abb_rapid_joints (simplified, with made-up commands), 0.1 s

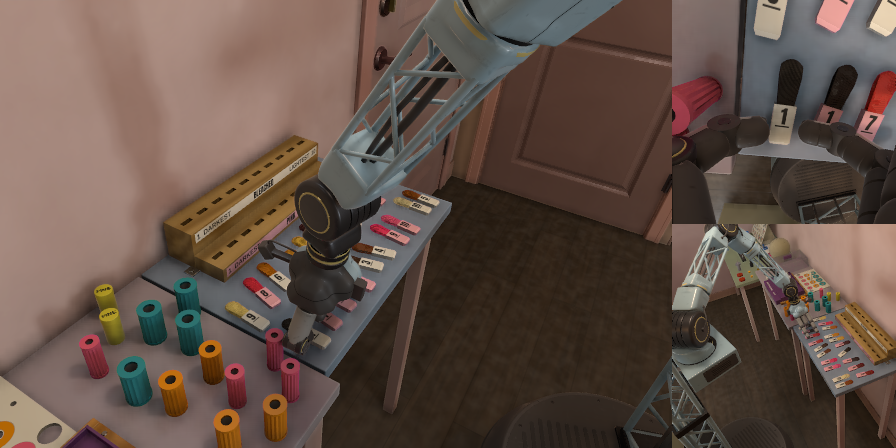R joints -40 66 -31 103 63 23 70, 698 145 826, 12 -10 -99, -24 -97 7, 25, tips 0 -25 158, 30 120 161, 0 23 160, -30 120 161. Torso joints 677. Camera 582 703 1464, 13 -79 -60, -98 -19 5
MoveAbsJ [-40.3,66.3,-31.2,102.9,63.5,22.6,70.0], v10, fine, tool0;
g_MoveTo 24.7;
Set_thumb [0.0,-25.1,157.8];
Set_index [30.3,119.7,161.4];
Set_middle [0.0,22.9,160.0];
Set_ring [-30.3,119.7,161.4];
Set_torso [676.9];

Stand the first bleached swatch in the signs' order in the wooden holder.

MoveAbsJ [-39.6,67.3,-30.3,102.3,64.1,21.7,69.5], v80, fine, tool0;
g_MoveTo 25.0;
Set_thumb [0.0,-24.8,157.8];
Set_index [30.3,124.7,156.5];
Set_middle [0.0,23.1,159.9];
Set_ring [-30.3,124.7,156.6];
